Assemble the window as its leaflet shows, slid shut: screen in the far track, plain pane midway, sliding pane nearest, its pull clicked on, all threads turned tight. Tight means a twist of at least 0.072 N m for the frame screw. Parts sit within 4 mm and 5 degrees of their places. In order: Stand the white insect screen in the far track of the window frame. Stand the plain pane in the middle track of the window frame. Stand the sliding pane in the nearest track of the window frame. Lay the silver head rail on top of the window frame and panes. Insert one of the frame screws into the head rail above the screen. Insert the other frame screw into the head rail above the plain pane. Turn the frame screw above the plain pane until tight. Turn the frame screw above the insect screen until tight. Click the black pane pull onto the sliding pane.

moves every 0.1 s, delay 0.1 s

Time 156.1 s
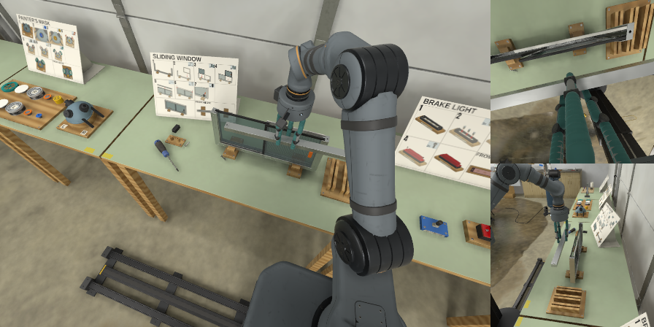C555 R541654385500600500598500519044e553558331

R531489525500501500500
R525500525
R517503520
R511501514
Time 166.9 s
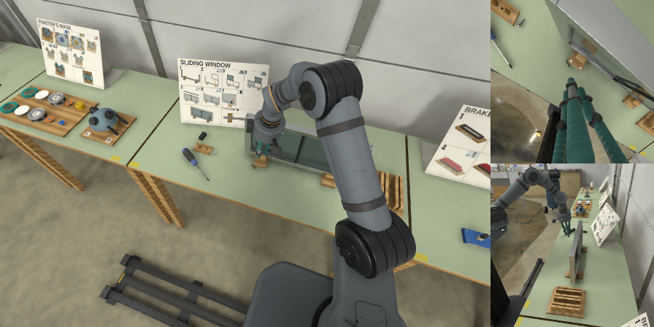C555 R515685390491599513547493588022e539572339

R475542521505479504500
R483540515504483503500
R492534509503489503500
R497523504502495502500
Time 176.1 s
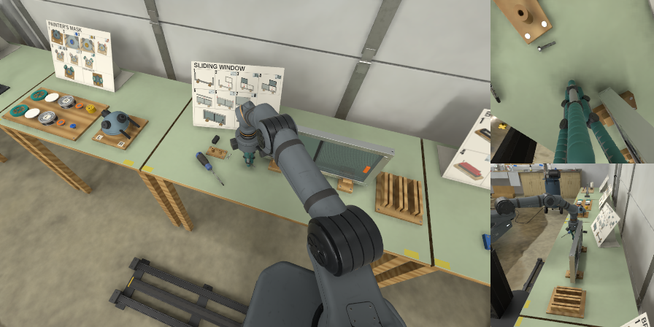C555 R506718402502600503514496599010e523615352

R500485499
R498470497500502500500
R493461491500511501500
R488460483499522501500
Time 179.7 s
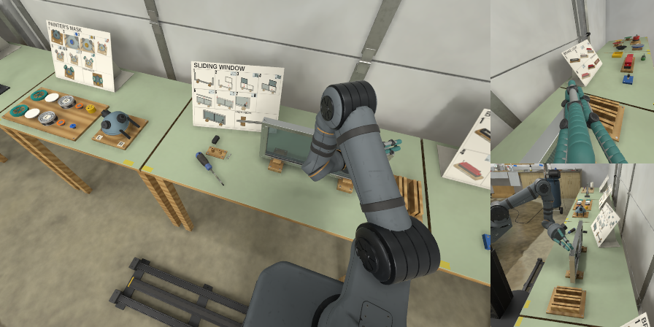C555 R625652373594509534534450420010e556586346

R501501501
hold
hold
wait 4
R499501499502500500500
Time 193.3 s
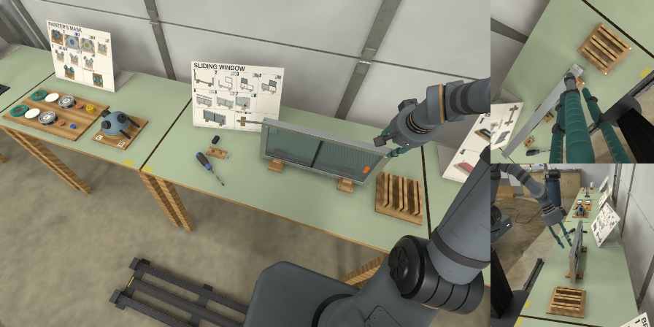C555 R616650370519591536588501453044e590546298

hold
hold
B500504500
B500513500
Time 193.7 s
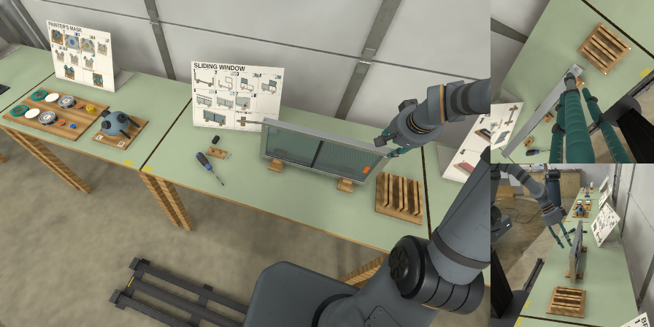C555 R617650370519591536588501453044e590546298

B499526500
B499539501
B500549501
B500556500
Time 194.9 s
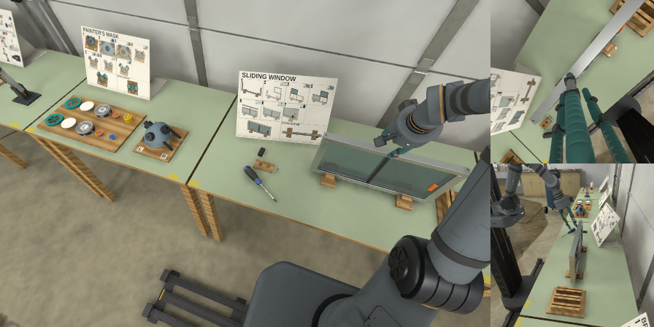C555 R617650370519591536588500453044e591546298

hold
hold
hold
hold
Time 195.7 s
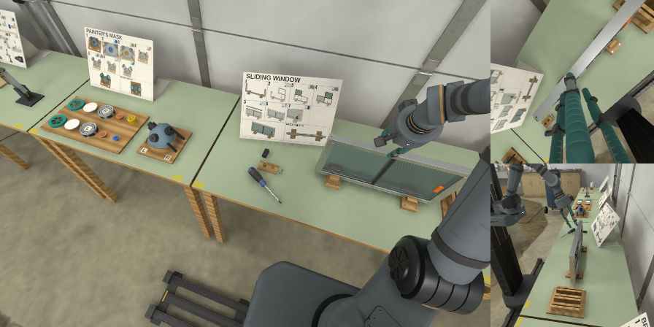C555 R617650370519591536588501453044e591546298

hold
hold
R487501503499490500500
R473501506497479501500
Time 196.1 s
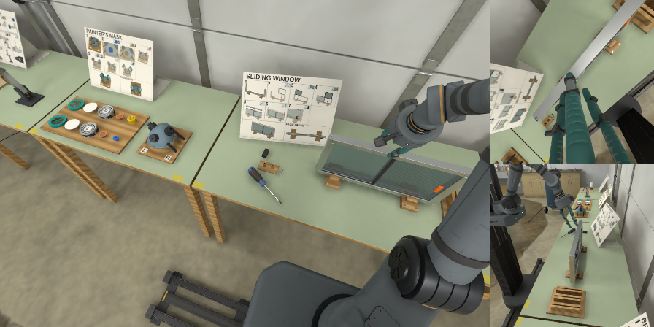C555 R617650370519591536588501453044e591546298

R461501508496471501500
R452501510496465501500
R449502511495462500500
R449502511495461500500
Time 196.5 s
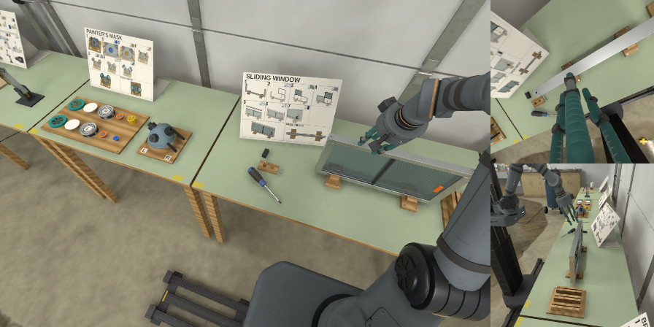C555 R601651373503593536600500493044e590548299

R448502510495461500500
R448502510495461499500
R449502510496462498500
R450502510496462497500
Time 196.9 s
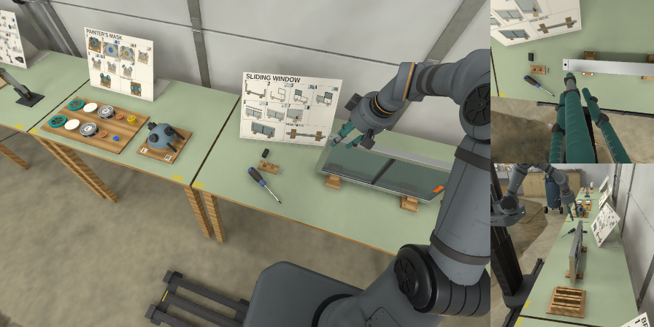C555 R578651378486596524587500550044e586552308

R451502510497462496500
R452504510497462496500
R453509509498462496500
R456516509499462495500
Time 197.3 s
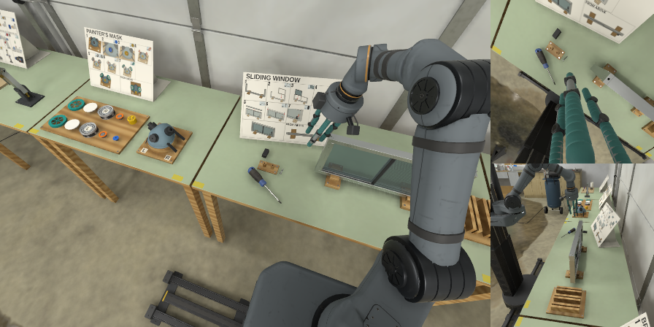C555 R554653382481598507538501593044e572560324

R465528507500463495500
R475539506500463495500
R488545503501462495500
R497548501502462496500
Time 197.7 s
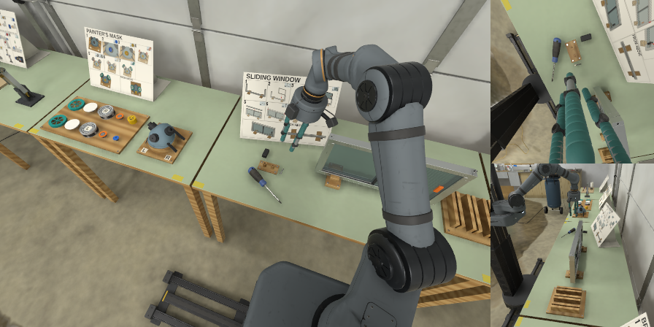C555 R541664385487599497488501599044e563568334

R500549500503462496500
R501549501504462496500
R501550501505462496500
R501549501505464497500
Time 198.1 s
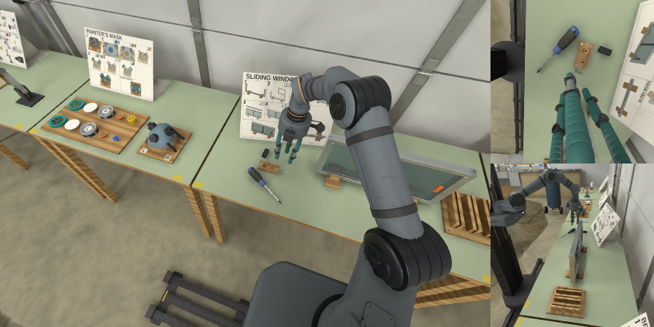C555 R540689385497600496429501571044e556584342

R501543500504471498500
R501536501503480499500
R500527501502490500500
R500517500
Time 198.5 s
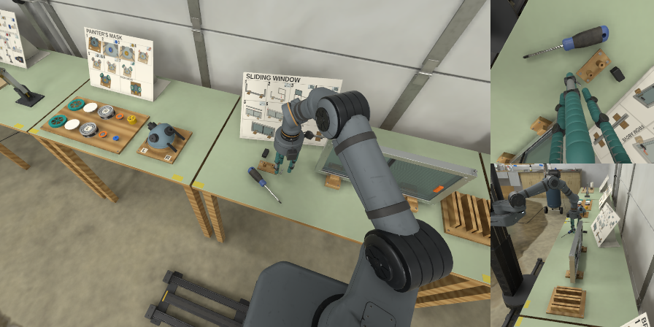C555 R540705385500600499408501540044e553592344

R501508500
R501503500e503505497
Re502503498
hold
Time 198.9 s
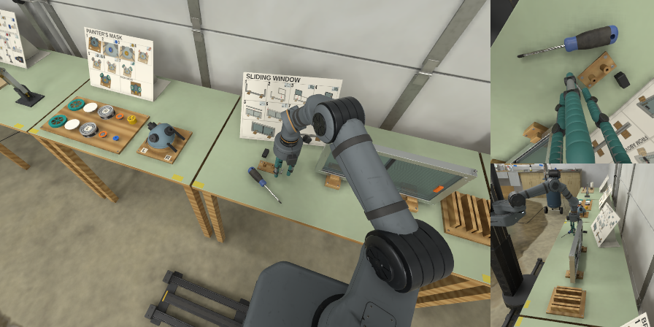C555 R540710385500600500407500537044e554596344

hold
hold
hold
hold
hold
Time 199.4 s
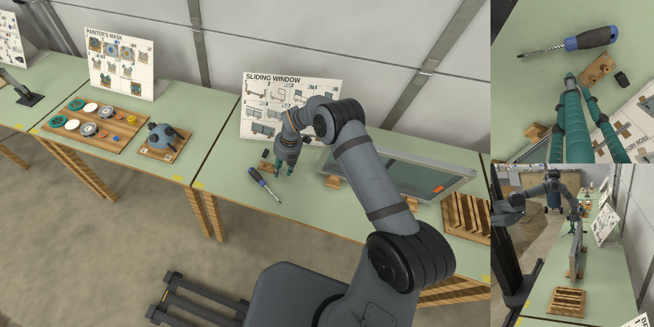C555 R540711385500600500407500538044e554596344

hold
R499500501
hold
R500500500
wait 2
R505507506
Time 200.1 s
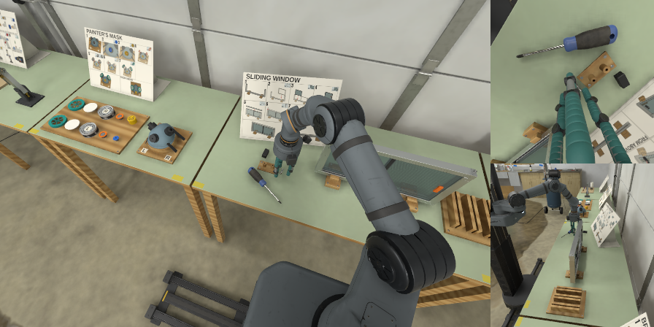C555 R540711386500600500407500538044e554596344

R510514511
R508516509
R502511504
R499505500
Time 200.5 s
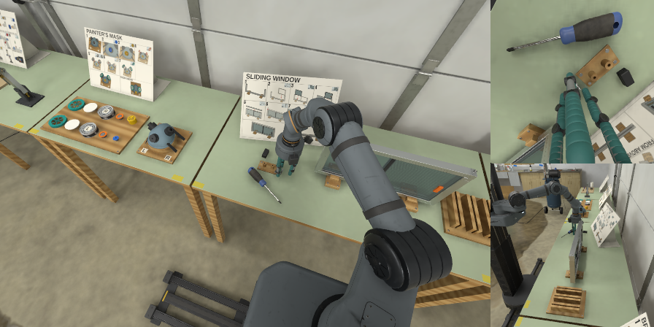C555 R543715388500600499407500538044e555601347

R499501500
hold
hold
R500501500
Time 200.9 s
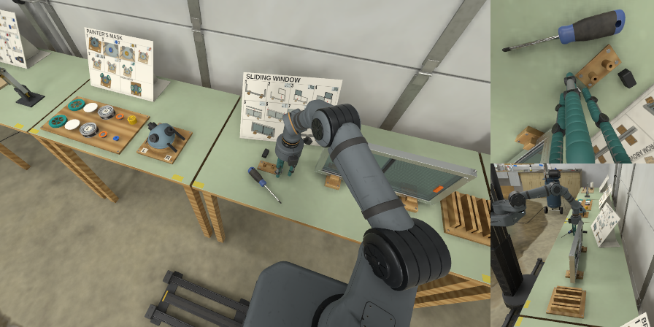C555 R543717389500600500407500538044e555602347

R500502500
R500502500
R500503500
R500503500500500499500
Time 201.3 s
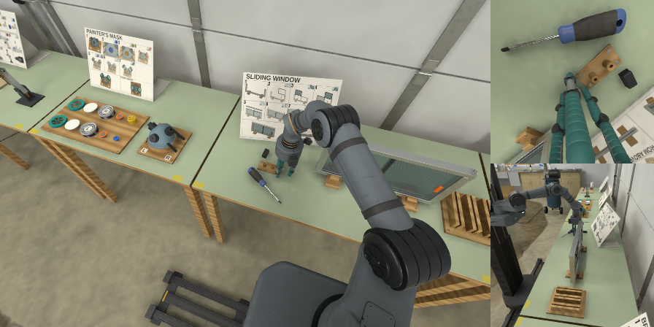C555 R543717389500600500407500538044e555603347

R500503500
R500503500
R501503500
R500500500
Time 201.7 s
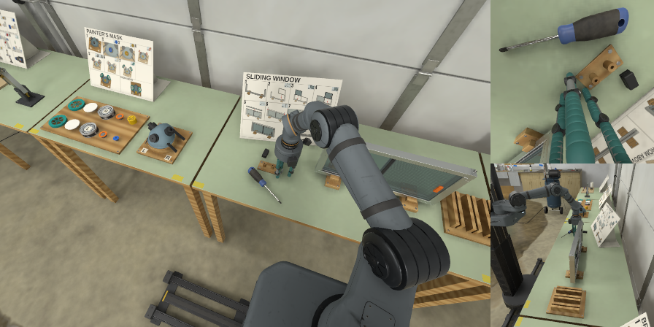C555 R543718389501600500407501537044e554604348

hold
hold
hold
hold
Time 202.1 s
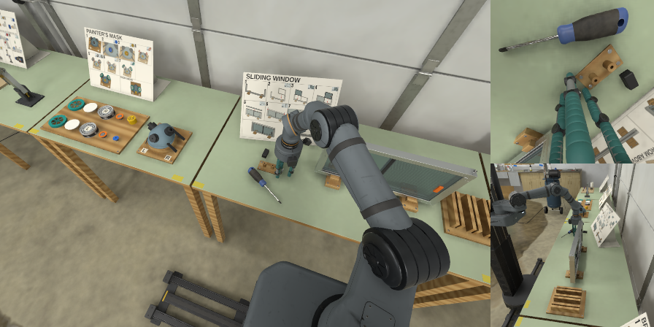C555 R543718389501600500407501538044e554604347

hold
R500500498
R499499496500500501500
R498499494
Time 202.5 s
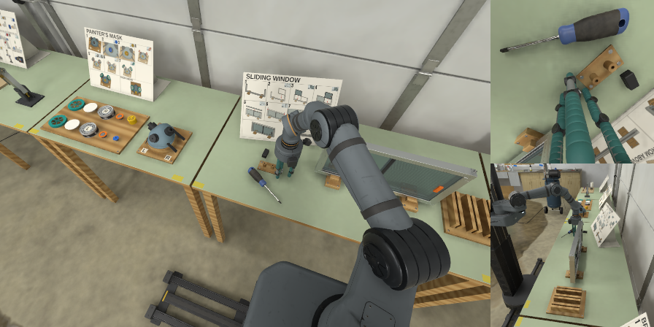C555 R543718388501600500407501538044e554603347

R497500493
R497500492
R498500492500500500478
R500500492
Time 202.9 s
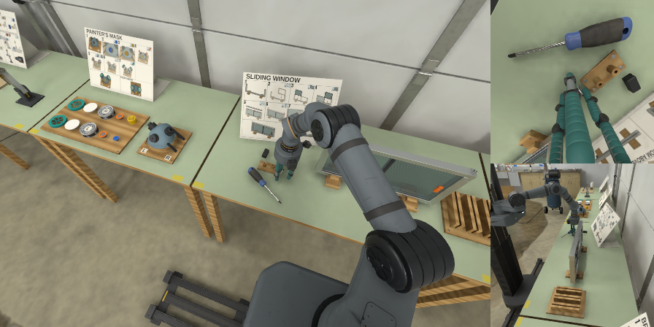C555 R541718385500600500407500538044e554601346

R501500493
R502500495
R501500496
R501500497
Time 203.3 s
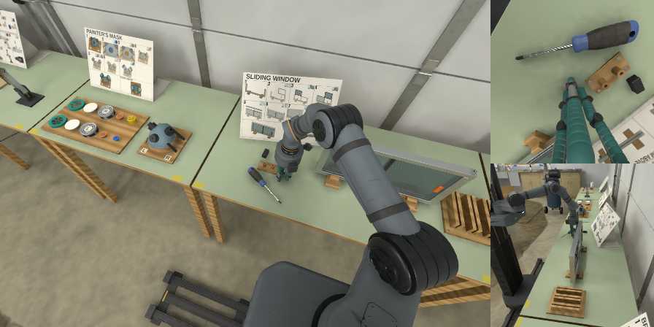C555 R542718382500600500407500538022e554600345

R501500498
hold
hold
hold
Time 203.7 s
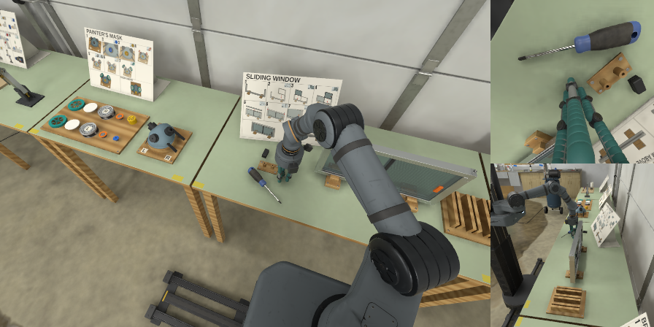C555 R542718382500600500407500538022e555600344

hold
hold
hold
R499500500
R498498501
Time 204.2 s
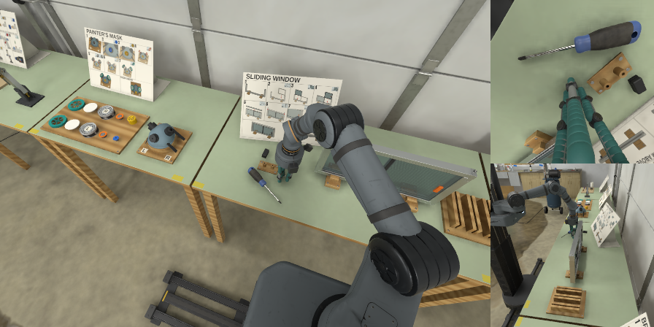C555 R542718382500600500407500538022e555600344

R498494501
R499490500
R500487499
R500486500
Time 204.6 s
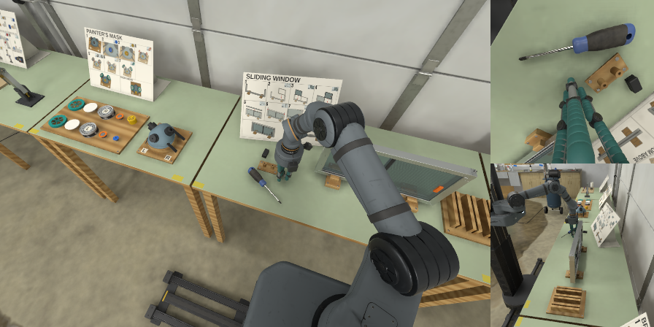C555 R542716382500600500407500538022e554598344

R500490500
R500493500
R500497500
hold
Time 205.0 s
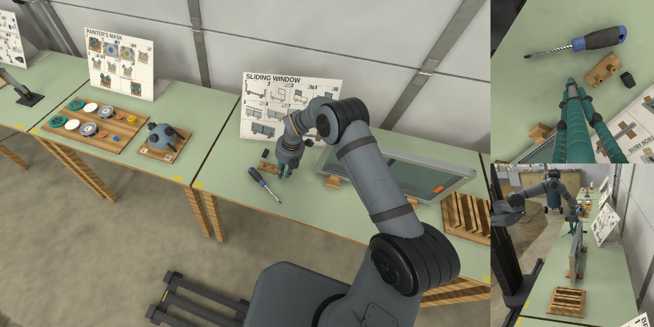C555 R542711382500600500407500538022e555594343

hold
hold
R500499500500501500500
R500498501500503500500
R500497502500506500500
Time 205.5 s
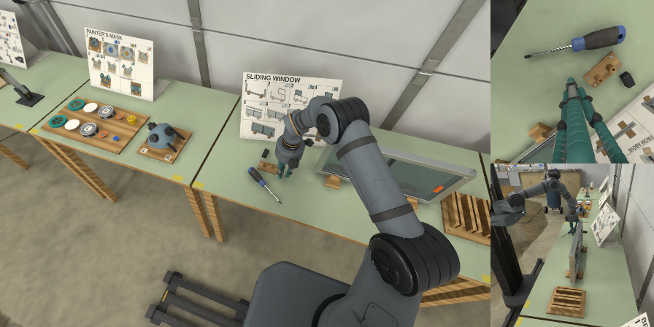C555 R542710382500600500408500539022e555594343

R500496503500509500500
R501495504500512500500
R501494505500514500500
R500493506500516500500
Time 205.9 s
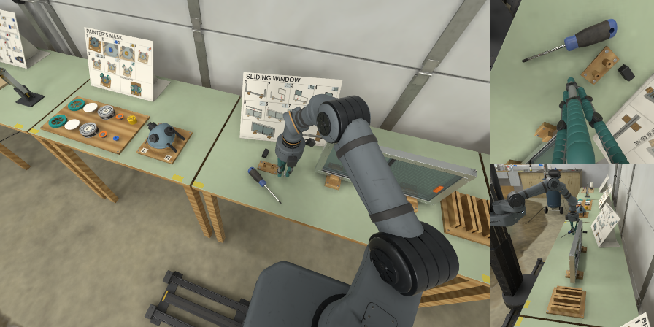C555 R542709383500600500413500550022e555593343

R500492506500519500500e497493505
R501491506500521500500
R501490507500523500500
R501489507500525500500
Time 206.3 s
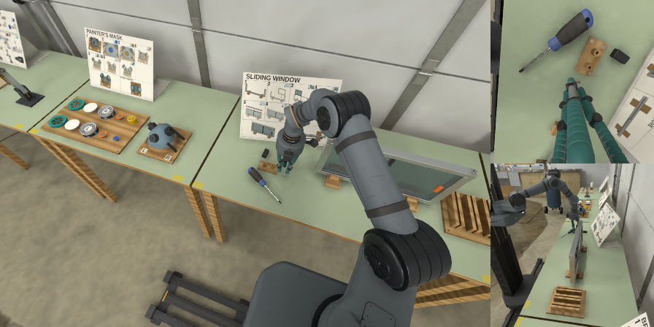C555 R542705386500600500435500576022e555590344

R501488507500528500500e498492503
R501487508500530500500e497490504
R501487507500531500500e497489503
R501486507500533500500
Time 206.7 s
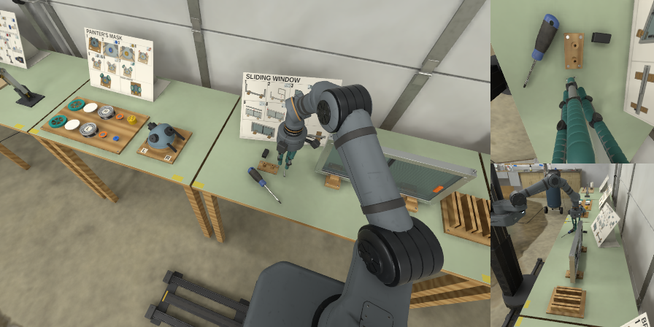C555 R542700389500600500467500595022e554587346

R501484507500535500500
R502484507500537500500
R502484507500538500500e496489502
R501483506500539500500e494488503
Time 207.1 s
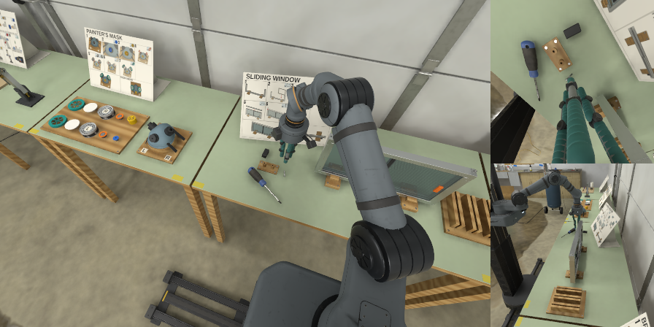C555 R543692393500600500528500596022e553582347

R500483505500540500500e495489501
R501482504500541500500e496489499
R502482503500542500500e497490498
R501482503500543500500e496490498
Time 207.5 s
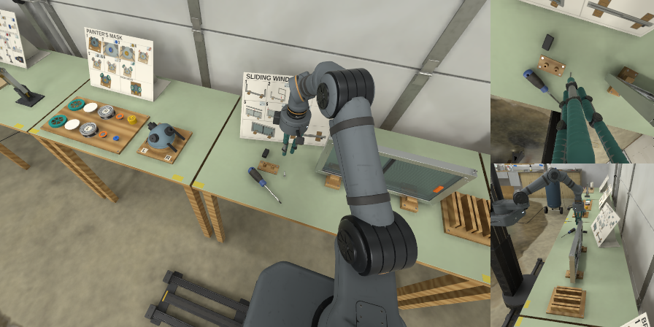C555 R543685395500600500573500568022e552578346

R501482503500543500500e494489497
R501481501500544499500
R500481500500544499500
R501482500500544500500
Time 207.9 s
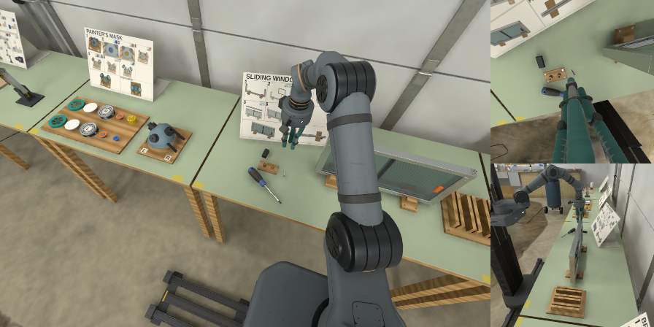C555 R544677396500600500600500508022e550573345

R502482499500543500500
R501482498500543500500e493490493
R500482497500542500500e491490493
R499483495500541500500e493490492
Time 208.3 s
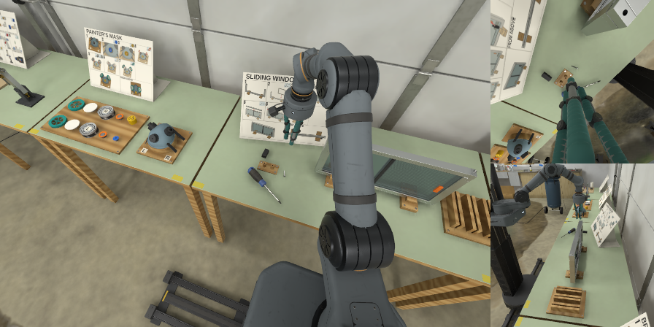C555 R544669395500600500583500444022e548569342

R500483495500541499500e494491492
R502484495500540499500e494492491
R501484494500539500500e494492491
R499485493500537500500e494492491
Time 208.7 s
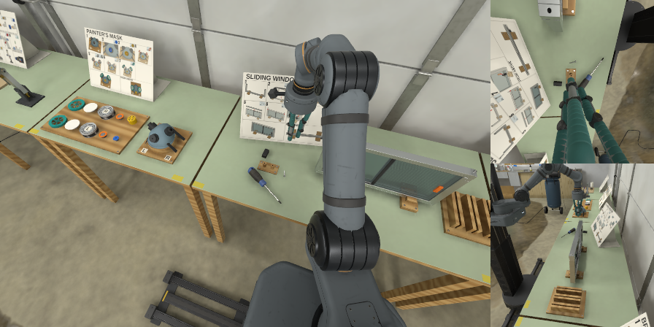C555 R544661393500600500534500406022e545565339

R499486494500535500500e494493491
R500487493500534500500
R501487494500533500500
R500487493500531500500
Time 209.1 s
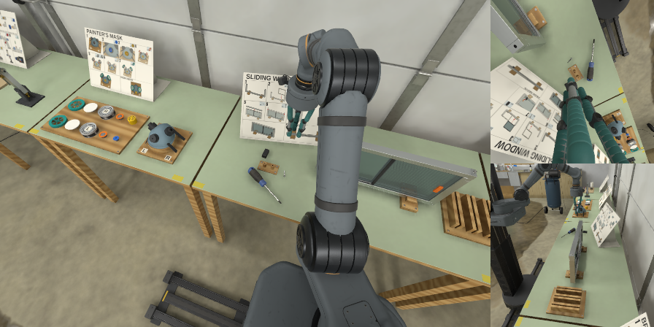C555 R544655390500600500479500402022e543562334

R500488493500528500500
R500490493500526500500
R500491493499524500500e494498493
R500492494499522500500
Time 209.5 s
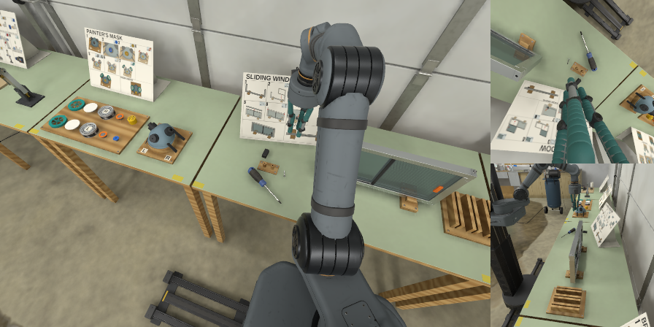C555 R544649387500600501439500421022e542558331

R499493495500520500500
R500493495500517500500
R501494495500514500500
R500496496500512500500
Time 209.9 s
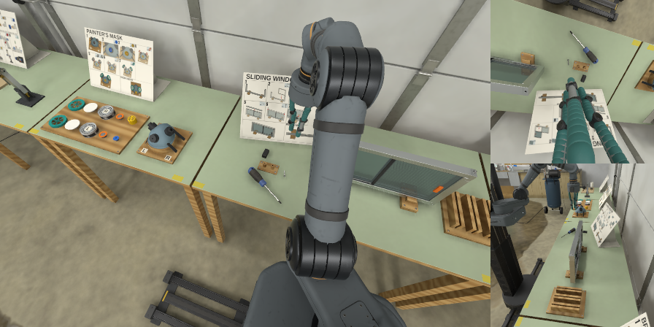C555 R544646385500600500416500446022e540557327

R499497497499509500500
R499497498499506499500
R501499500500504499500
R500500500
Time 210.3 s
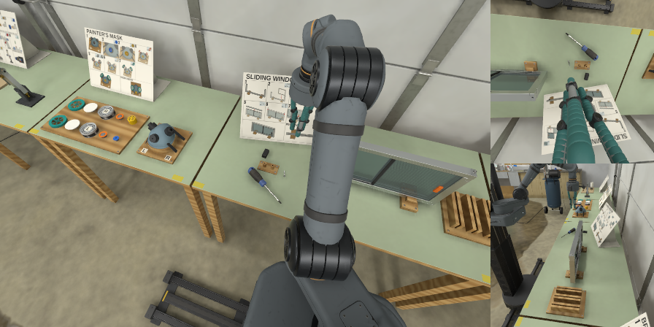C555 R544644383500600500410500456022e539556326

hold
hold
R500520500
R500541500
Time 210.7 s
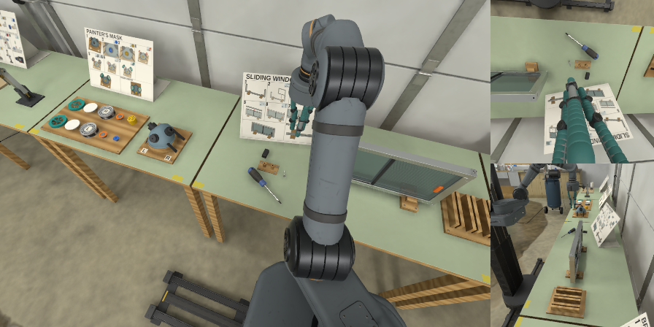C555 R544648384500600500409500458022e539557327

R500549501
R500548501
R500547500
R499547499
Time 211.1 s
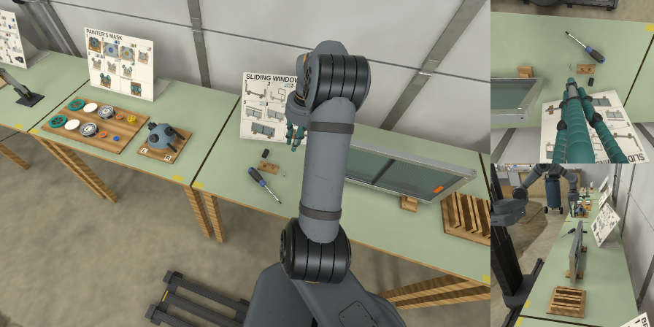C555 R544666383500600499409500458022e539563332

R500547500501499501500
R500548501
R500548501
R499547500
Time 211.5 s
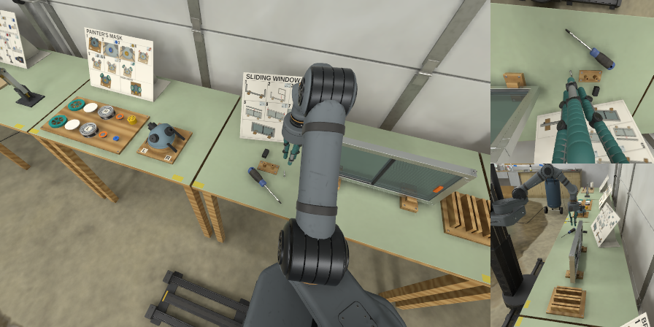C555 R544688383499600499410499457022e540573339

R500547500
R500545501e499535510
R500533501e499526506
R499519500
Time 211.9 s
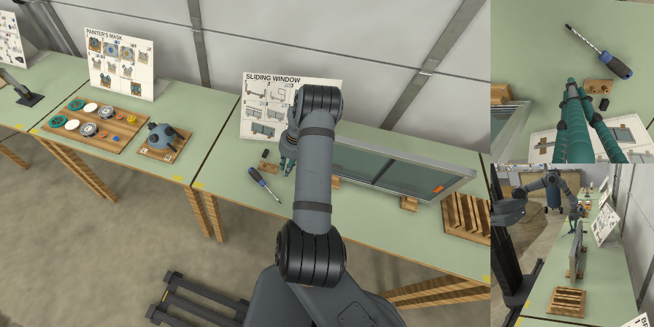C555 R544708383499600499410499457022e540587345

R500508500
R501503500
hold
hold
